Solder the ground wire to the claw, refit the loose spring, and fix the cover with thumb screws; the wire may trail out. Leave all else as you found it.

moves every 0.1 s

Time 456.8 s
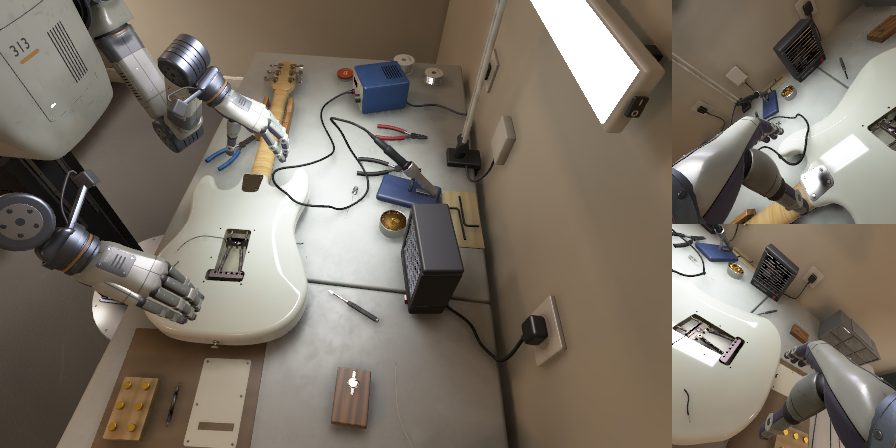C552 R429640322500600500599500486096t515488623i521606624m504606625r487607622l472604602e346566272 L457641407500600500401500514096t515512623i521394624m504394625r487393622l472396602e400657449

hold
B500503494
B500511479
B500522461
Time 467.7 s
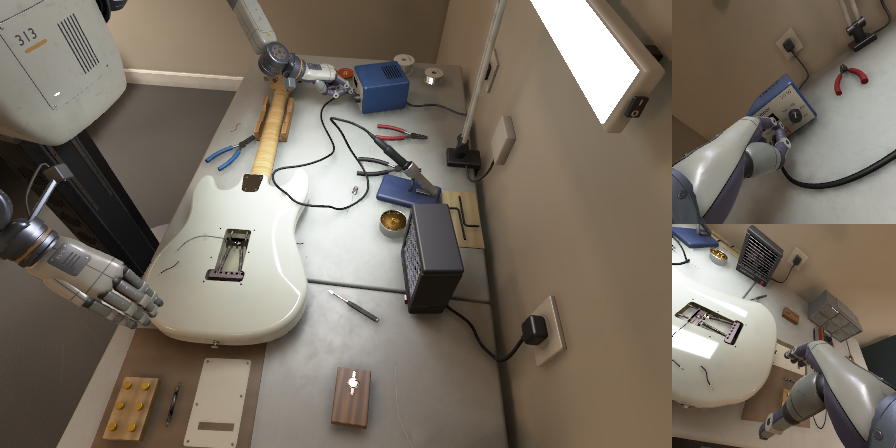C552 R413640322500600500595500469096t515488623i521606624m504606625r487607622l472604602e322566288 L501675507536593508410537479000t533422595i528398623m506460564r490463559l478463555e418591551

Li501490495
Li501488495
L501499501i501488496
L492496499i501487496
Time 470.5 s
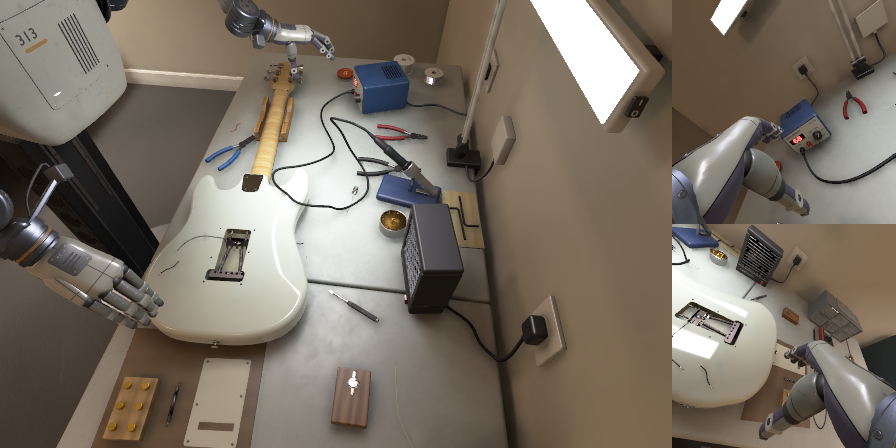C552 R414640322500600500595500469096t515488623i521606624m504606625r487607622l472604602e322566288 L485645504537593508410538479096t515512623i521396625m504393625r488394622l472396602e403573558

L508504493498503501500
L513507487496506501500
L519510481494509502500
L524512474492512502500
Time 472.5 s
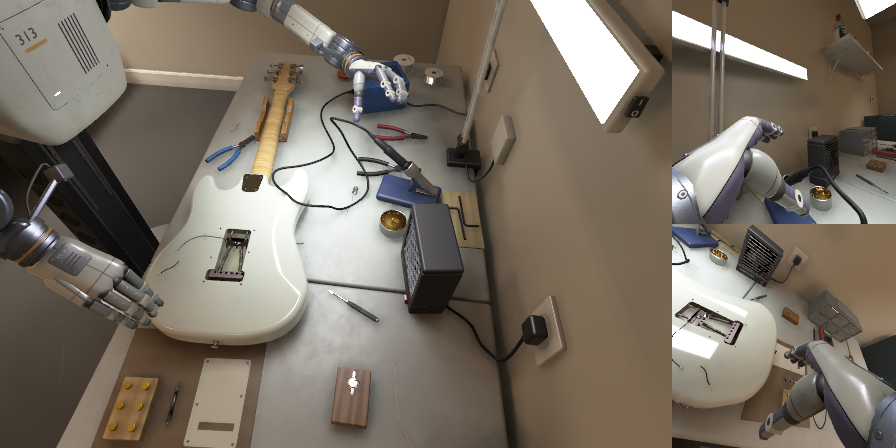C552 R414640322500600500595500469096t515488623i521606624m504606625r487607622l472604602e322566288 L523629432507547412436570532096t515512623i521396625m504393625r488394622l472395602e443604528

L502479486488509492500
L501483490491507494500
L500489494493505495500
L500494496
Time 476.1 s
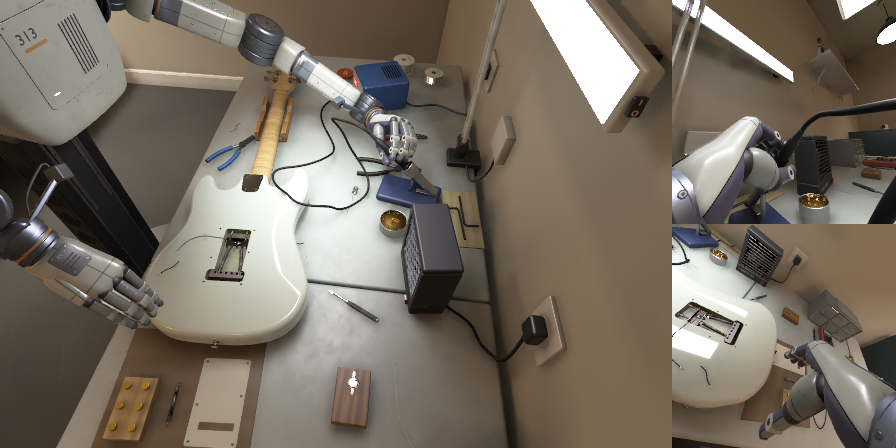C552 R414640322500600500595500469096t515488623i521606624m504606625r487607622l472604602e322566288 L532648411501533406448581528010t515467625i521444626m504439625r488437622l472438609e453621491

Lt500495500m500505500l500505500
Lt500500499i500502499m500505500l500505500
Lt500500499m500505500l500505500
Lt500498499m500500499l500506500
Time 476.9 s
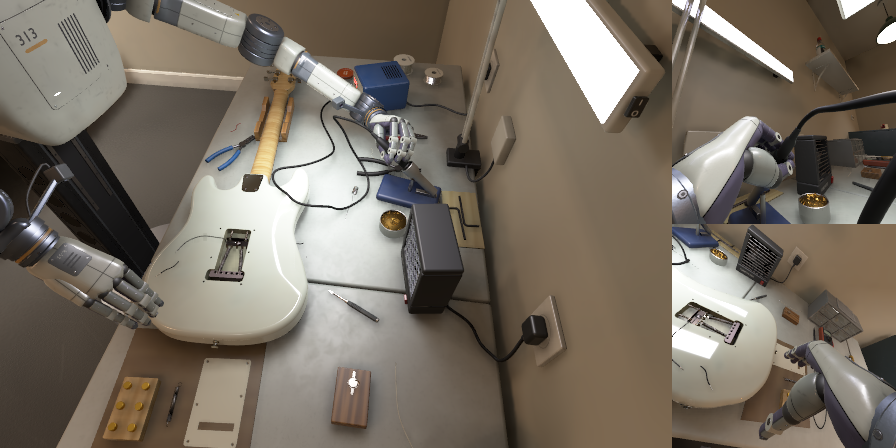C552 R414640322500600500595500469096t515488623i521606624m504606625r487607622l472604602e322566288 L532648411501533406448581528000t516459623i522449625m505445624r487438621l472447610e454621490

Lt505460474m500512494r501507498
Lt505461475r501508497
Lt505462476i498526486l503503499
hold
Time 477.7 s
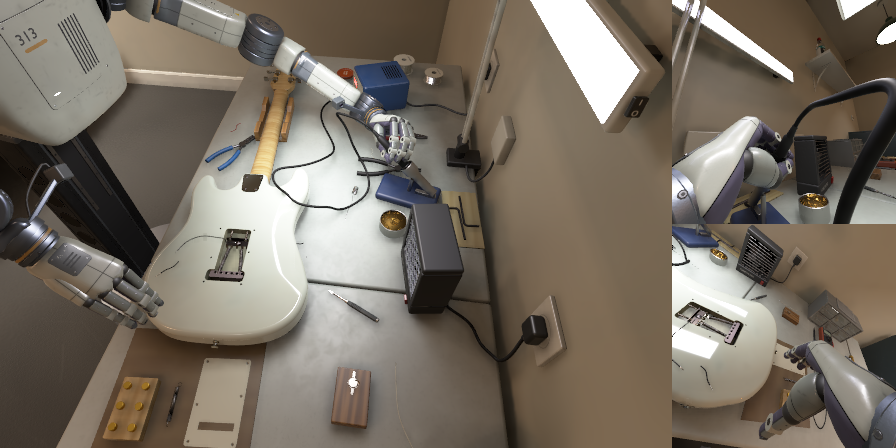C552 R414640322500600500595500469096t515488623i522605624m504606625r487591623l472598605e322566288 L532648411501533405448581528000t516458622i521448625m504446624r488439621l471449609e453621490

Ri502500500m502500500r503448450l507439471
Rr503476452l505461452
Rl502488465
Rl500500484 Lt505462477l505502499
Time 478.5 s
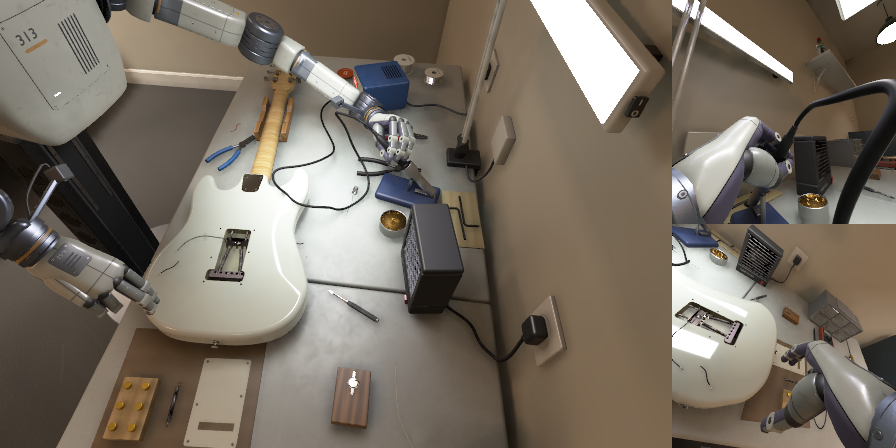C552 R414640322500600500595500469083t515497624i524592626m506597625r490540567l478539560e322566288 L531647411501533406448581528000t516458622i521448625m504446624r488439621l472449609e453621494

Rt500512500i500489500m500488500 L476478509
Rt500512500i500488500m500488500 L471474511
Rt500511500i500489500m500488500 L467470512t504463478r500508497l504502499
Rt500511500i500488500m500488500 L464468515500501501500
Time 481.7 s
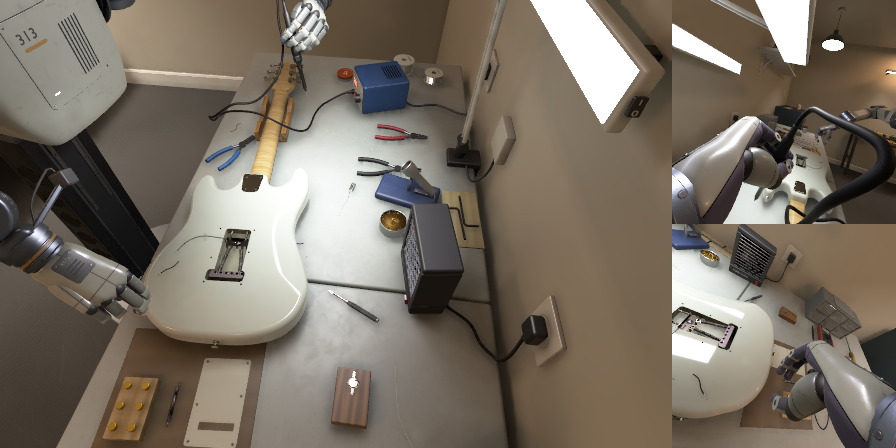C552 R417641320502600503593499464028t515525624i523568625m506569625r490540566l479539560e322573287 L473607465439544434451546575000t516459622i521448625m504447624r487439621l472448608e421583550

R520509494506508497500
R525511497507508497500e512546498
R531512502508507498500e521551499 Li498526485r502510496l503500499
R536513508508505499500e530549500
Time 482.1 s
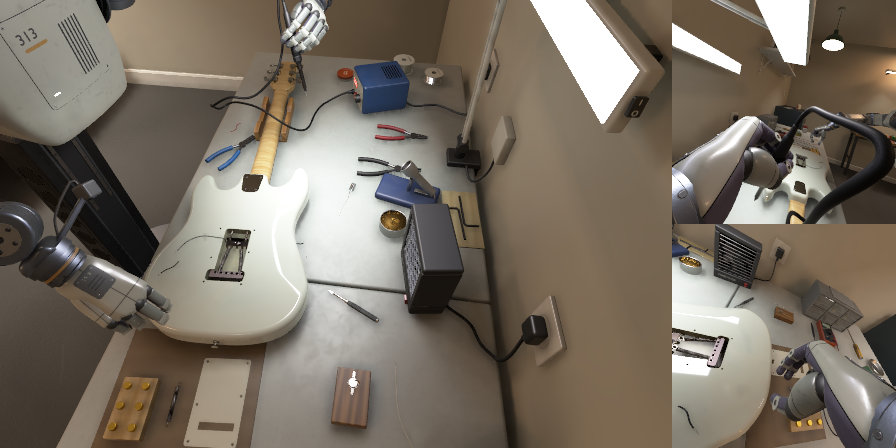C552 R425645319506599512589500455028t515525624i523568625m506569625r490540566l479539560e326588286 L473607465439544434451546575000t516459622i521449624m504447624r487439621l472448608e421584550

R542512516508503499500e541548503
R546511524507500500500e548544505 Li498524487l502499500
R549507531505498500500e557538508
R551503538504496501500e564530511
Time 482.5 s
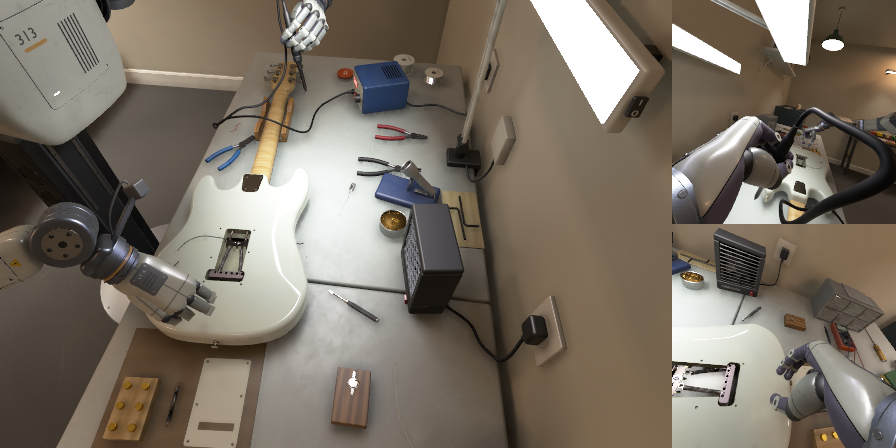C552 R442649327506598521589504454028t515525624i523568625m506569625r490540566l479539560e343605288 L473607465439544434451545575000t515459622i521449624m504447624r488439621l473447608e421583550

R552498544501494501500e569521514
R551493548499492501500e571511517
R547489549496491501500e571502520
R543485549494491501500e568493522
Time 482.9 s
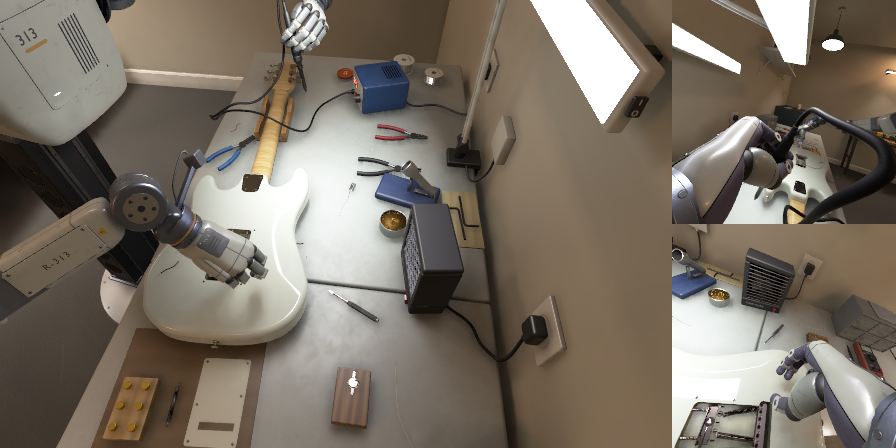C552 R461647343503598521592505462028t515525624i523568625m506569625r490540566l479539560e369610293 L473607465439544434451545575000t515459622i521449624m504447624r488439621l473447608e421584550

R538482547493491501500e564487524
R533481543491492501500e558482525
R528482537491493500500e549480524
R523483531490494500500e541479522
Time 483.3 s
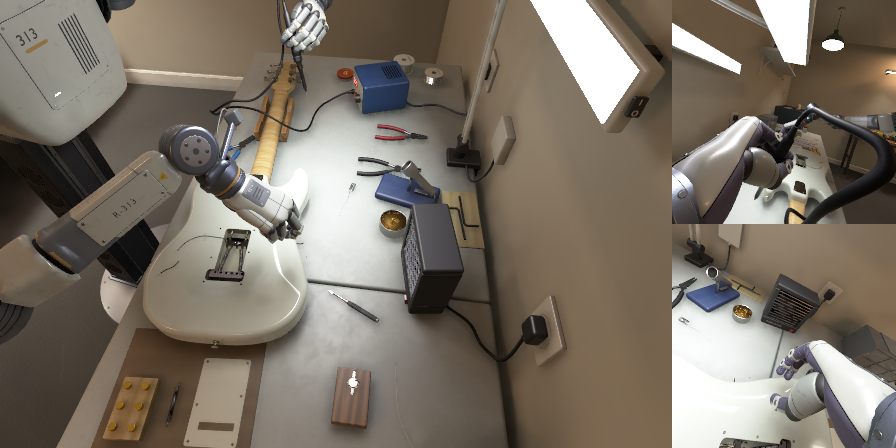C552 R474641359499599511596503472028t515525624i523568625m506569625r490540566l479539560e392605302 L473607465439544434451545575000t515459622i521449624m504447624r488439621l473447608e421584550

R517485525492495499500e532480519 L500500500
R512487519493496499500e524483515
R508491513495497499500 Lt503465481r501510495l501500500
R505495507
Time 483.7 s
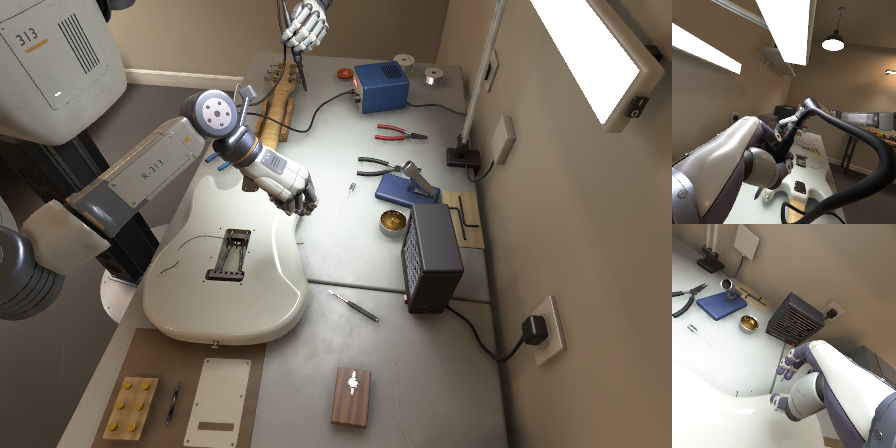C552 R480636367500600501597500477028t515525624i523568625m506569625r490540566l479539560e402598308 L473607465439544434451546575000t515459622i521449624m504447624r488439621l473447608e421584550

hold
hold
hold
hold
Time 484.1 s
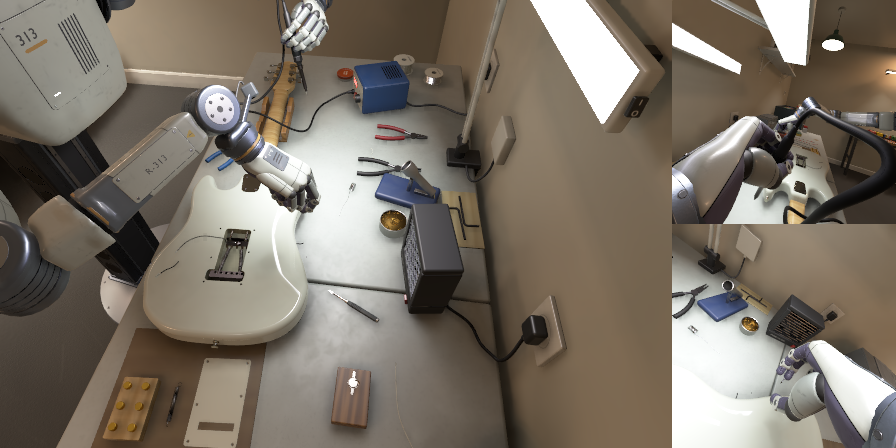C552 R480636367500600500597500477028t515525624i523568625m506569625r490540566l479539560e403598309 L473607465439544434451546575000t515459622i521449624m504447624r488439621l472447608e421584550

hold
hold
hold
hold
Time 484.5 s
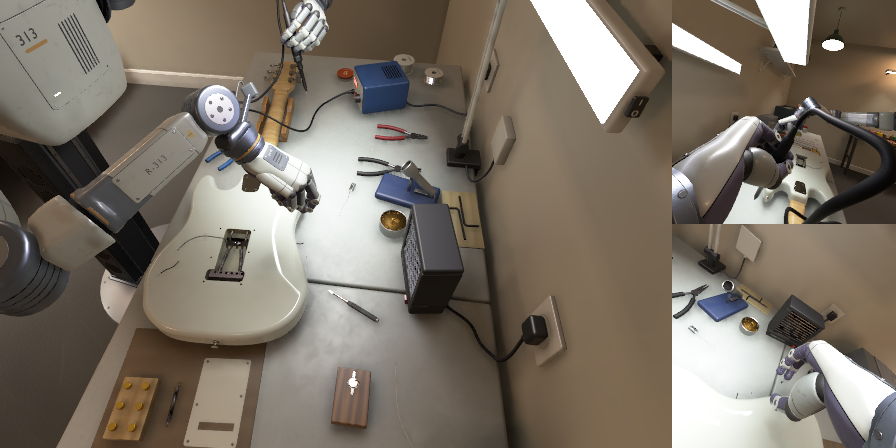C552 R480636367500600500597500477028t515525624i523568625m506569625r490540566l479539560e403598309 L473607465439544434451546575000t515459622i521449624m504447624r488439621l472447608e421584550

hold
hold
hold
Lt504464481m501511494l500501500
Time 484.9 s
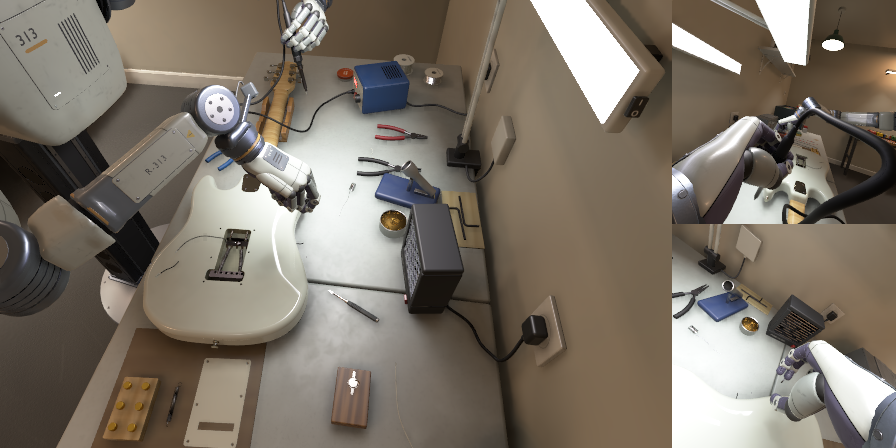C552 R480636367500600500597500477028t515525624i523568625m506569625r490540566l479539560e403598309 L473607465439544434451546575000t515459622i521449624m504447624r488439621l472447608e421584550

hold
hold
hold
hold
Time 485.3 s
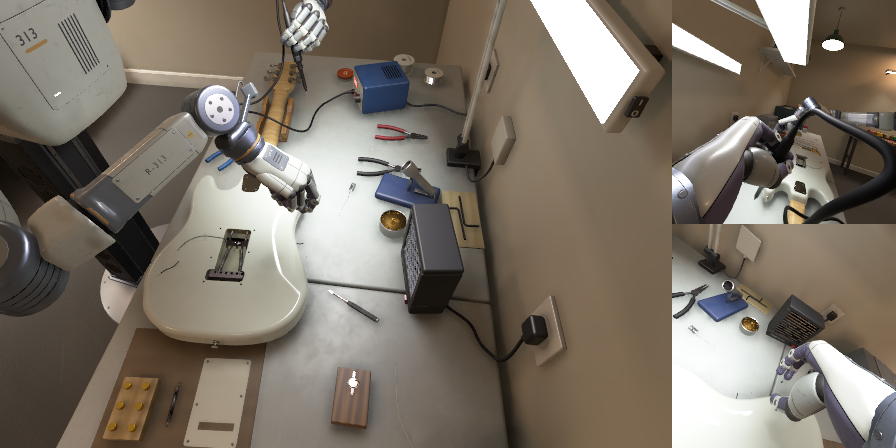C552 R480636367500600500597500477028t515525624i523568625m506569625r490540566l479539560e403598309 L473607465439544434451546575000t515459622i521449624m506448624r488439621l472448608e421584550

hold
hold
R506502509
R513504520 Lt504464480r501511495l502501500
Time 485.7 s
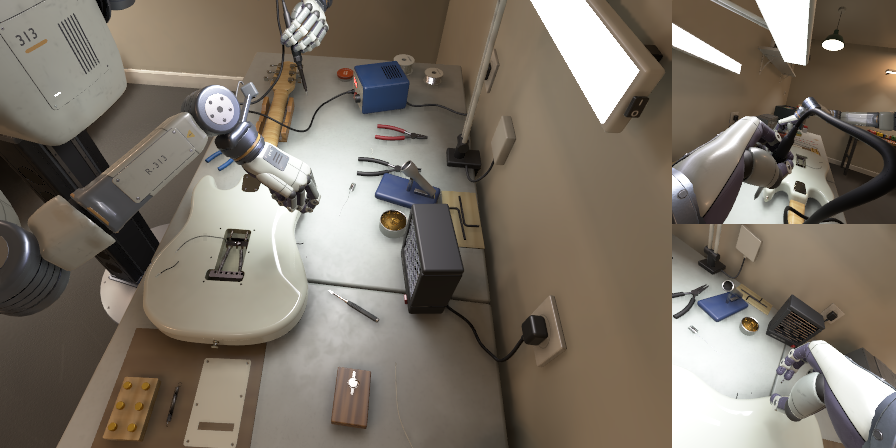C552 R481636368500600500597500477028t515525624i523568625m506569625r490540566l479539560e403598309 L473607465439544434451546575000t515459622i521449624m506448624r488439621l472448608e421584550

R521507534
R526509542500501500500e530502538
R528510547e531501544
R529510549e530500548
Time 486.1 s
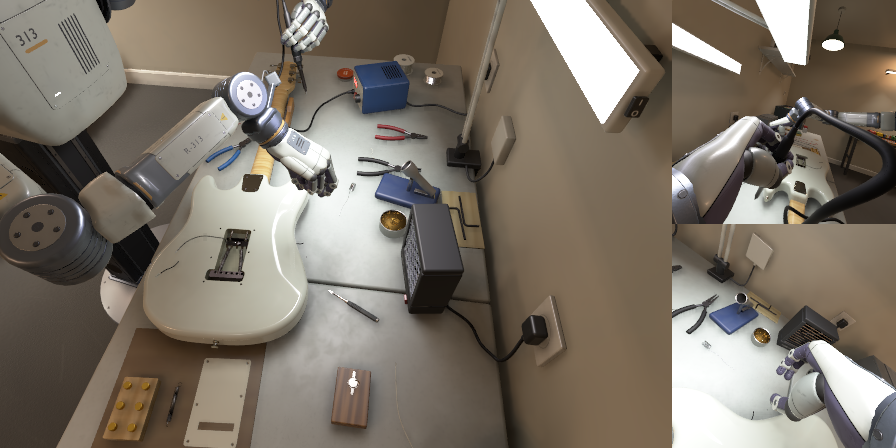C552 R490639382500600500597500477028t515525624i523569625m506569625r490540566l479539560e414599322 L473607465439544434451545575000t515459622i521449624m506448624r488439620l472449608e421584550

R529509549
R530510548
R530511549500501500500
R529514548e519493555
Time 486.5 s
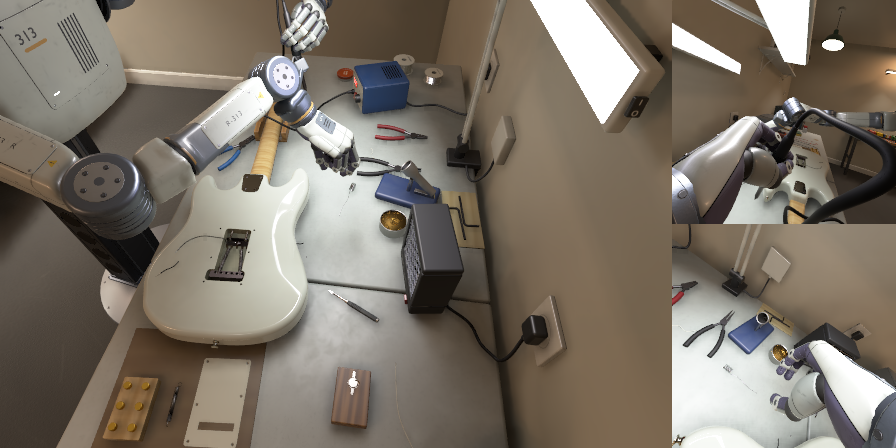C552 R501642400499600500597501476028t515525624i523569625m506569625r490540566l479539560e423600342 L473607465439544434451545575000t515459622i521449624m506448624r488439620l472449608e421583550

R525523543e515494552
R522532536e509500547
R515537527
R511534518
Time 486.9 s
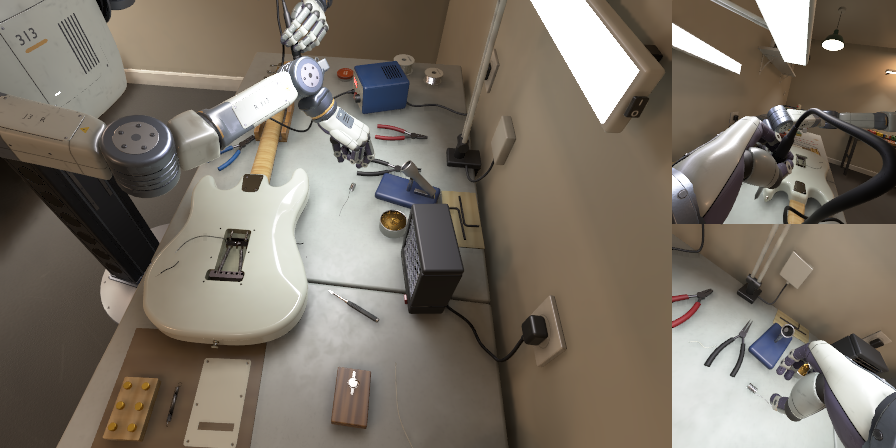C552 R510653414499600500597501476028t515525624i523569625m506569625r490540566l479539560e428599360 L473607465439544434451546575000t515459622i521449624m506448624r488439620l472449608e421584550

R505522509500500499500
hold
hold
R500500500
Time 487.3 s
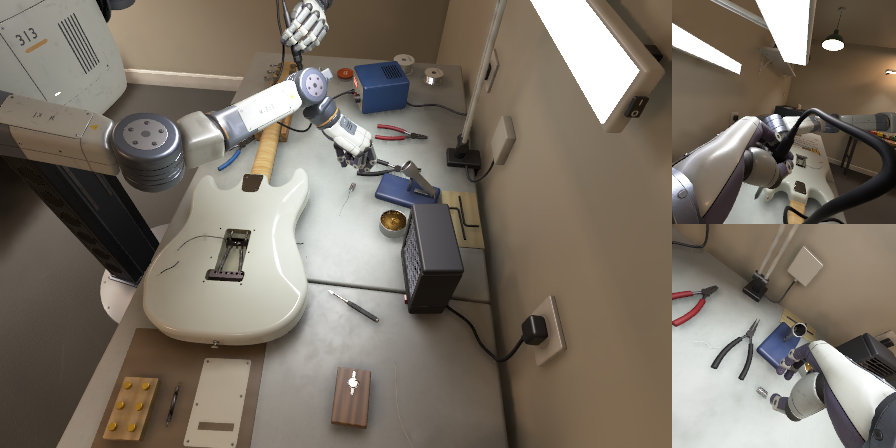C552 R511658416500600500597500476028t515525624i523569625m506569625r490540566l479539560e427602364 L473607465439544434451546575000t515459622i521449624m506448624r488439620l472449608e421584550

hold
Lt505464479m499510493r500511494
R500504500500502500500
R499512500500505500500
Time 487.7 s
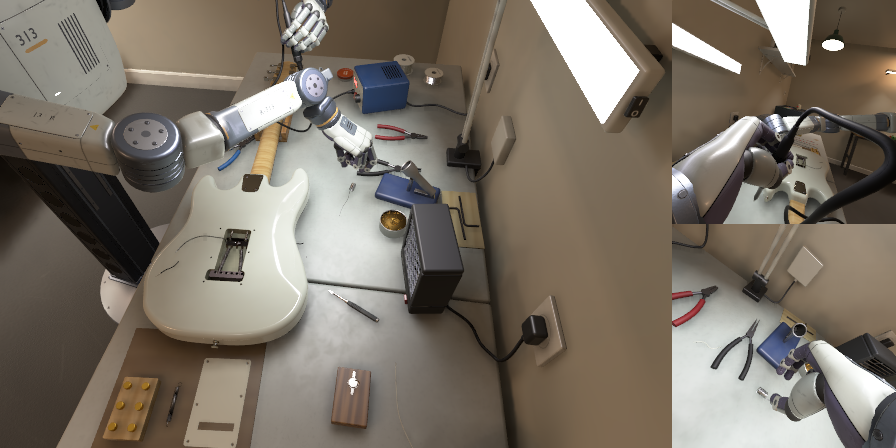C552 R511658416500600500597500475028t515525624i523569625m506569625r490540566l479539560e427602364 L473607465439544434451546575000t516459622i521449624m505448623r487440620l472449608e421584550

R499522500500508500500
R500531499500509500500
R500533500500508500500
R500530500
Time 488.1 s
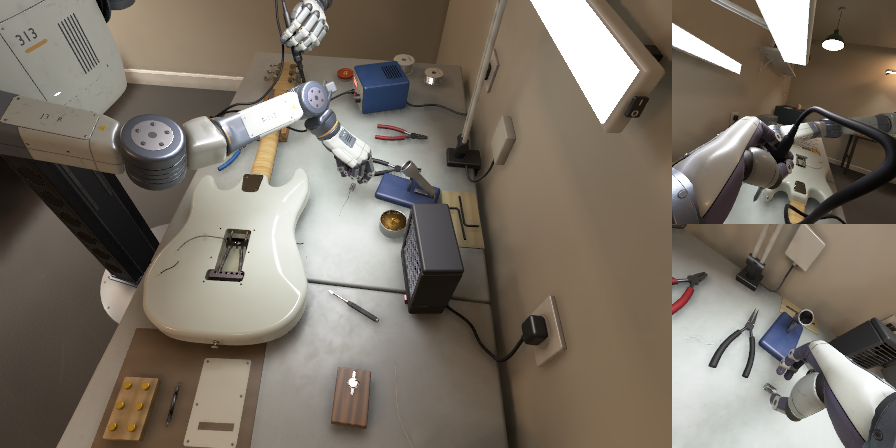C552 R511668416500600500594500465028t515525624i523569625m506569625r490540566l479539560e426607370 L473607465439544434451545575000t516459622i521449624m504448623r487440620l472449608e421584550

R500520500
R500510499
hold
hold
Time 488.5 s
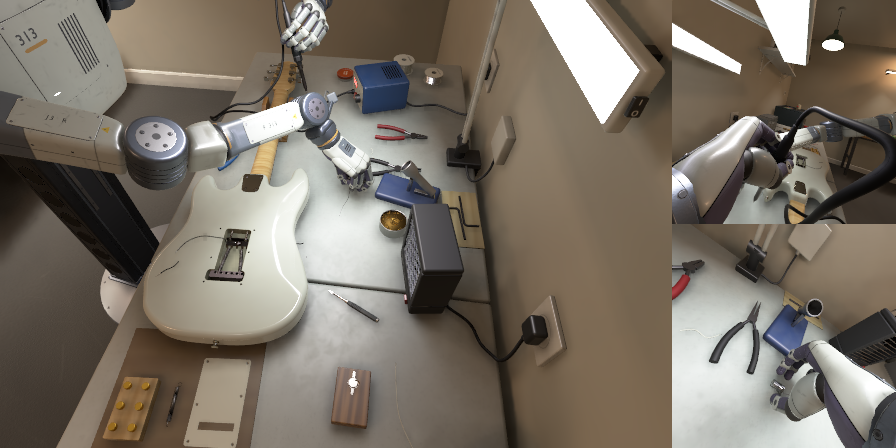C552 R511674416500600500593500464028t515525624i523569625m506569625r490540566l479539560e425609372 L473607465439544434451546575000t516459622i521449624m504448623r487440620l472449608e421584550

hold
R500501500
R500503500
R500504500
R500504500
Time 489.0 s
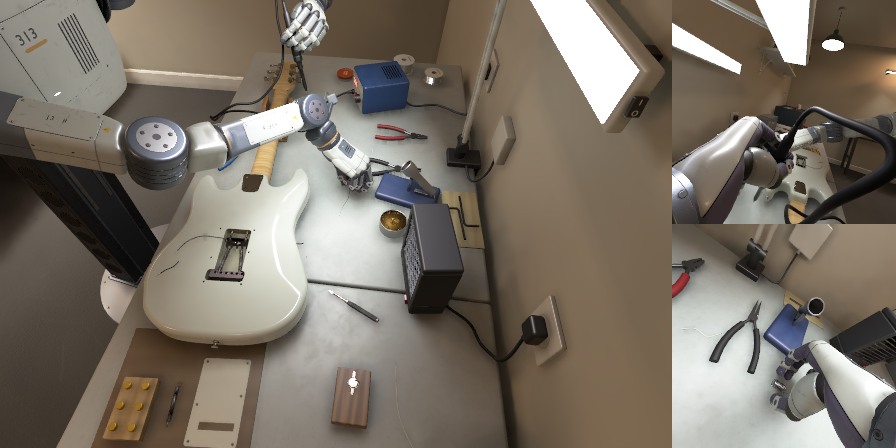C552 R511675416500600500593500464028t515525624i523569625m506569625r490540566l479539560e425610372 L473607465439544434451546575000t516459622i521449624m504448623r487440620l472449608e421584550

R500504500
R500505500
R500505500
R500504500
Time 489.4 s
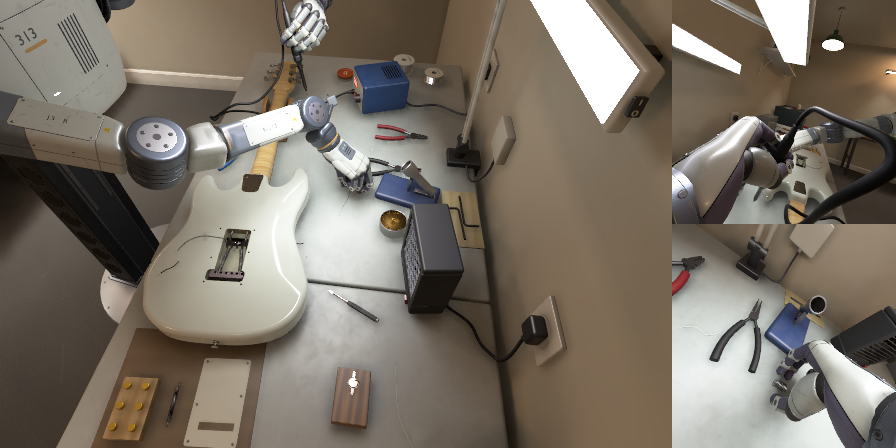C552 R511676416500600500593500464028t515525624i523568625m506569625r490540566l479539560e425610373 L473607465439544434451546575000t516459622i521449624m504448623r487440620l472449608e421584550

R500500500
hold
R500500500
Lt503464480m500509494r502510495
hold
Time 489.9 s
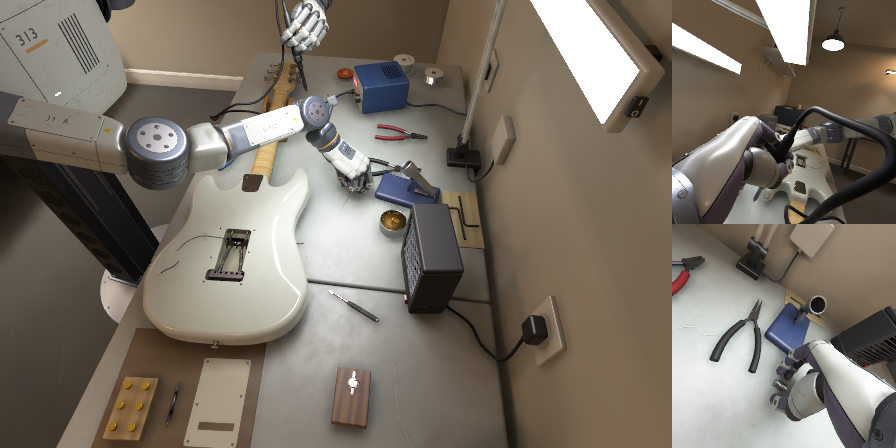C552 R511676416500600500593500464028t515525624i523569625m506569625r490540566l479539560e425610373 L473607465439544434451546575000t516459622i521449624m503447623r487440620l472449608e421584550

hold
Rt500505500i500495500m500495500
hold
Rt500505500i500495500m500495500
R500501500t500504500i500495500m500495500
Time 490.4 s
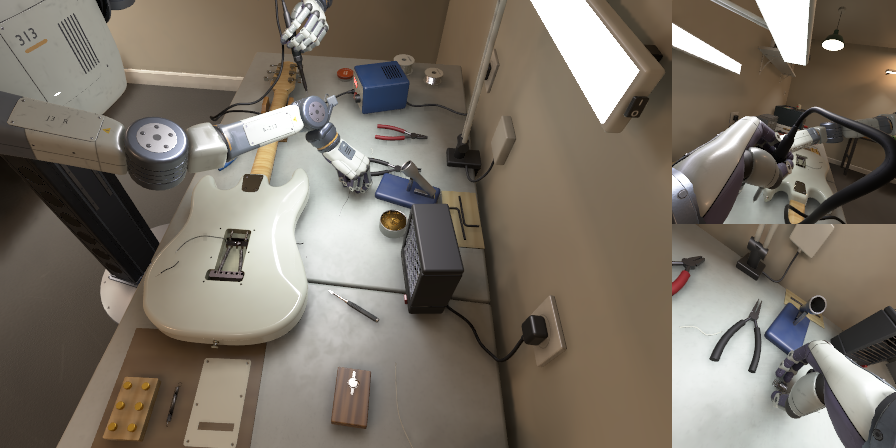C552 R511676416500600500593500464019t515530624i523564625m506564625r490540566l479539560e425610373 L473607465439544434451546575000t516459622i521449624m503447623r487440620l472449608e421584550

Rt500504500i500495500m500495500
Rt500504500i500494500m500495500
Rt500504500i500494500m500495500
Rt500499500i500494500m500495500
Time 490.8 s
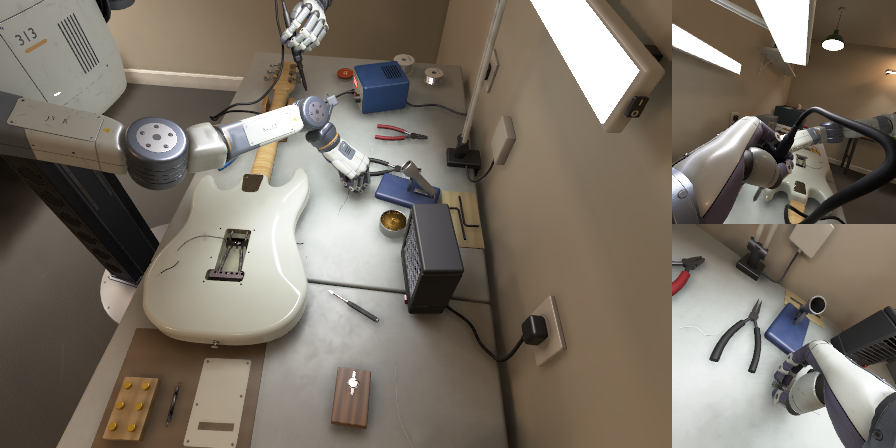C552 R511676416500600500593500464011t515533625i524558626m506558626r490540566l479539560e425610373 L473607465439544434451546575000t516459622i521449624m503447623r487440620l472449608e421584550

Rt500504499i500498499m500499499
Rt501510497i499497498m500498498r500501498l500500498
Rt501515496i499497498m500497498r500500497
Rt501513496i499495498m500496498l501500497 Lm502509495r501509496l501500500
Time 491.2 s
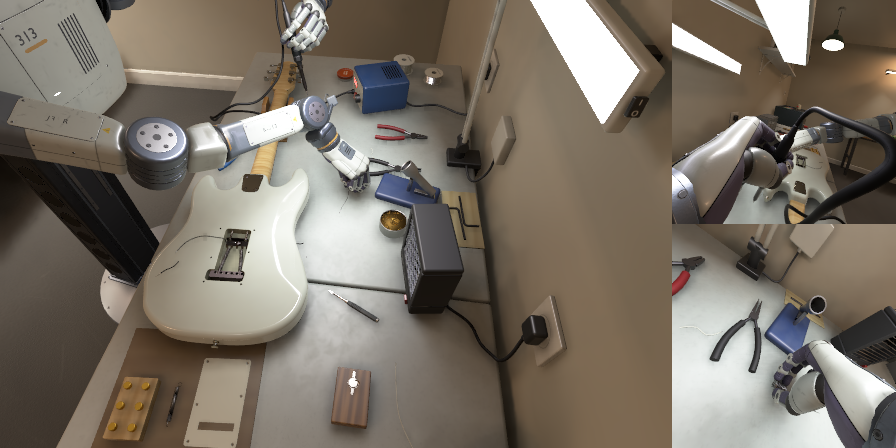C552 R511676416500600500593500464009t515534624i524558626m506558625r490540564l479539558e425610373 L473607465439544434451546575000t516459622i521449624m503447623r487440620l472449608e421584550

Ri499494498m500494498r500500497
Rr500500497l501501497
Rr500500497
Lm501510494l501501500
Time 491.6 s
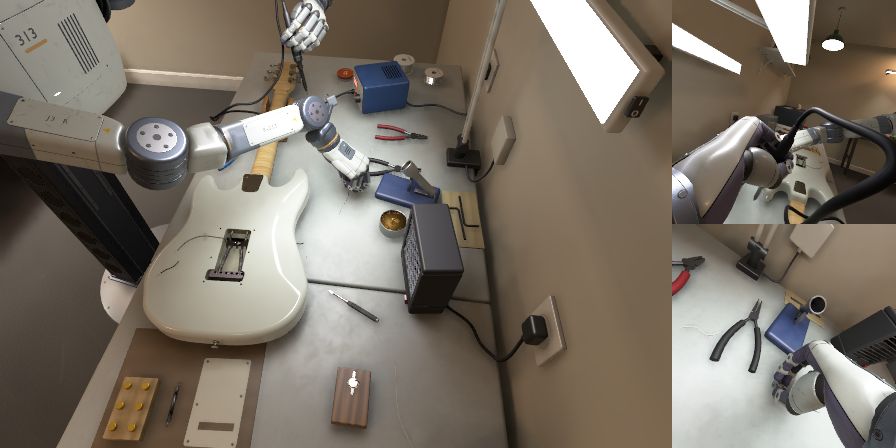C552 R511676416500600500593500464008t515534624i524558625m507558625r491540560l479540555e425610373 L473607465439544434451546575000t515459622i521449624m504447624r487439620l472449608e421584550

Rr500500497l500500498
hold
hold
Rm499494497r499501498l500501498
hold
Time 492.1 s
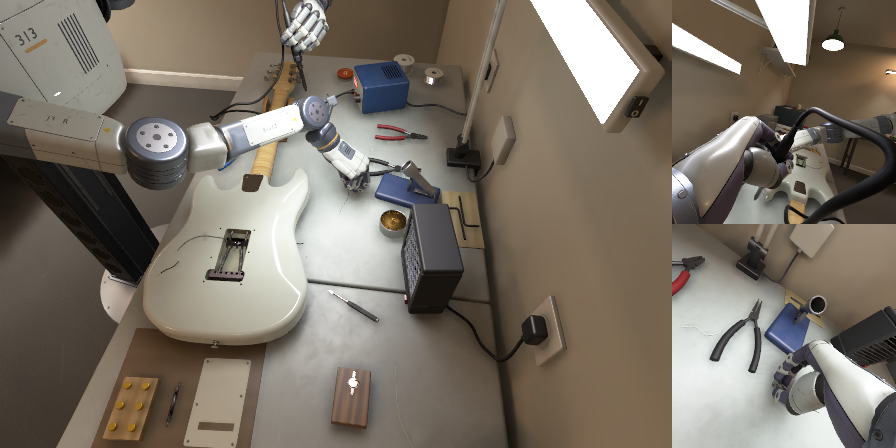C552 R511676416500600500593500464008t515534624i524558625m507558625r490540558l479540552e425610373 L473607465439544434451546575000t516459622i521449624m505447623r487439620l472449608e421584550

hold
R500491500t502512497r500502499l500501499
R499481500
R498470499
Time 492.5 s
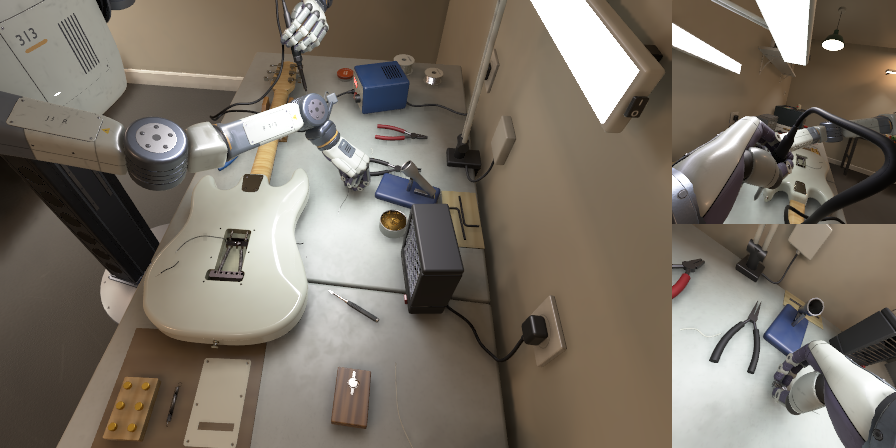C552 R511673416500600500593500464008t516534625i524558626m506557625r490542556l478542551e425609371 L473607465439544434451546575000t516459622i521449624m505447623r487439620l472449608e421584550

R495464498
R492456498
R489448497e506479477
R485445495501498500500e506470469
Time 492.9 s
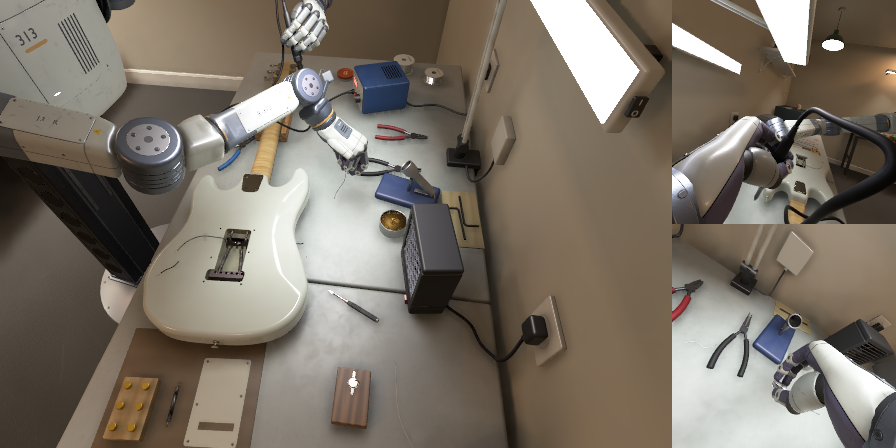C552 R508658416500600500593500464008t516534625i524558626m506557625r490542556l478542551e427604364 L473607465439544434451546575000t516459622i521449624m505447623r487439620l472449608e421584550

R481446491502495499500e505467462
R473456486505490499500e498475449
R467467481507486498500
R463480477509483498500 Ll502502500
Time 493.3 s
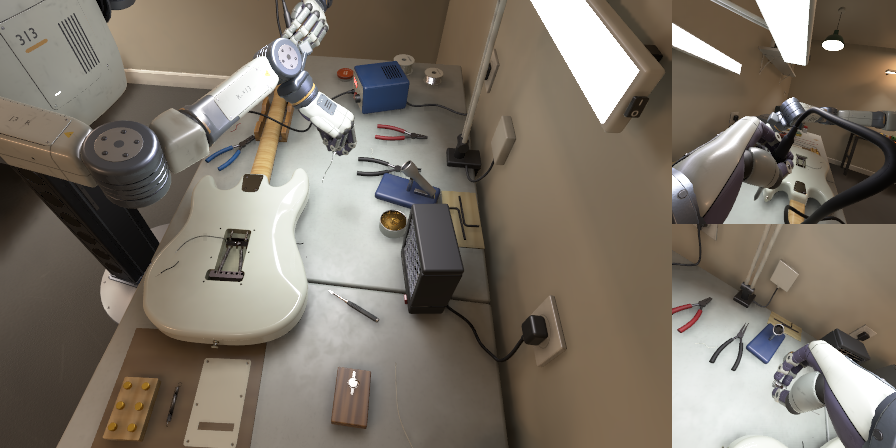C552 R499640412502600505597499474008t516534625i524558626m506557625r490542556l478542551e426595346 L473607466439544434451546575000t516459622i521449624m505447623r487439620l472449608e421584550

R464490477510482497500
R464496478510481497500e470517443
R465497478510481497500e466517446
R465497478510481497500
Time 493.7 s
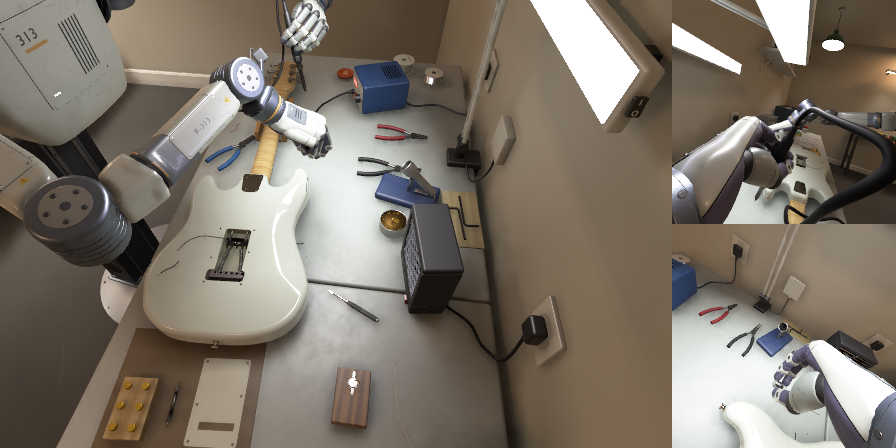C552 R486637404504598518600496497008t516534625i524558626m506557625r490542556l478542551e415599325 L473607465439544434451546575000t516459622i521449624m505447623r487440620l472450608e421584550

R466497478510481497500
R466497478510481497500
R466497478510481497500
R466497478510481497500
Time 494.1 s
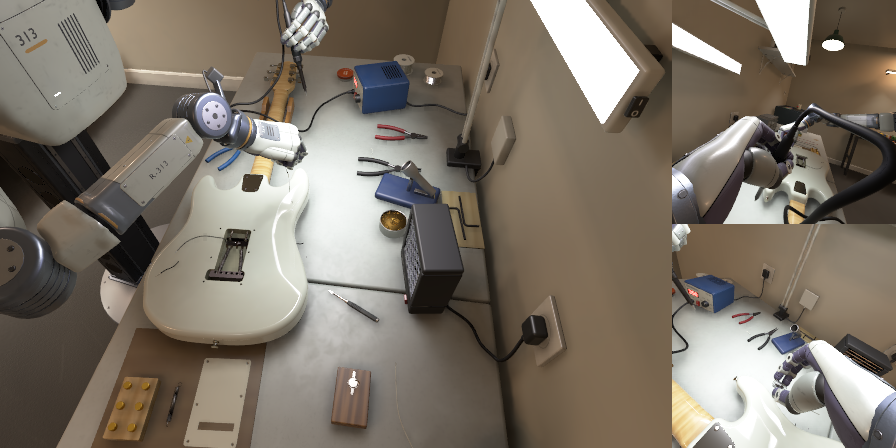C552 R473636396503595531597491521008t516534625i524558626m506557625r490542556l478542551e400603308 L473607465439544434451546575000t516459622i521449624m505447623r487440620l472450608e421584550

R466497478510481497500
R466497478510481497500
R467497478510482497500 L500500498
R466498478510481497500 L498501488501502502500
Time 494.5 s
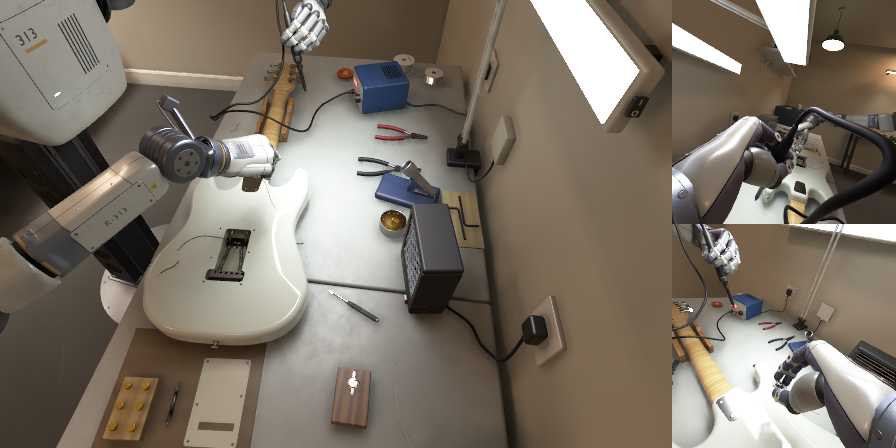C552 R460634389498591542589483542008t516534625i524558626m506557625r490542556l478542551e384602297 L473607465439544434451546575000t516459622i521449624m505447623r487440620l472450608e421584550

R467497478509481497500 L495501474503505503500l503502499
R467497478509481497500 L493502457504508505500
R467497478510481497500 L491502446505510507500
R467498478510481497500 L491503441505511508500
